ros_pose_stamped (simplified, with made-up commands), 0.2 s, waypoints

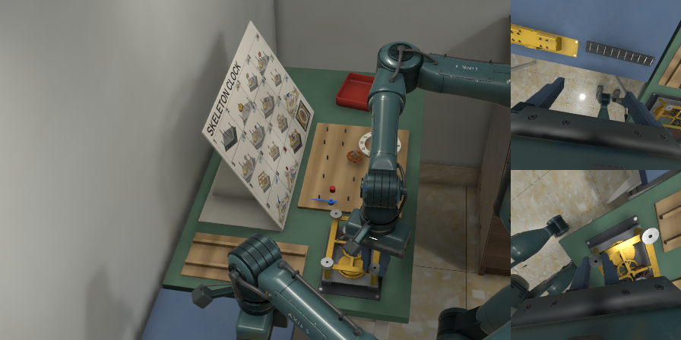R 361 36 74, 0 0 -100, 97 -24 0, 22. L 515 307 172, 0 0 -100, 0 -100 0, 110. Base. Camera 323 913 1139, 21 -70 -68, -97 -22 -7
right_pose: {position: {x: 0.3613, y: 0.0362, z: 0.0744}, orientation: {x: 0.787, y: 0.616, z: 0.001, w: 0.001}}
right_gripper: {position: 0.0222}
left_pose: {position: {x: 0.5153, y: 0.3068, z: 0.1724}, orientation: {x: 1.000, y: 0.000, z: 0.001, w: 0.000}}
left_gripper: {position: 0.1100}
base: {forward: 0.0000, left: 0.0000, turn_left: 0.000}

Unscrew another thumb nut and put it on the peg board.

right_pose: {position: {x: 0.3610, y: 0.0364, z: 0.0743}, orientation: {x: 0.783, y: 0.622, z: 0.001, w: 0.001}}
right_gripper: {position: 0.0002}
left_pose: {position: {x: 0.5153, y: 0.3068, z: 0.1725}, orientation: {x: 1.000, y: 0.000, z: 0.001, w: 0.000}}
base: {forward: -0.0003, left: 0.0000, turn_left: 0.000}
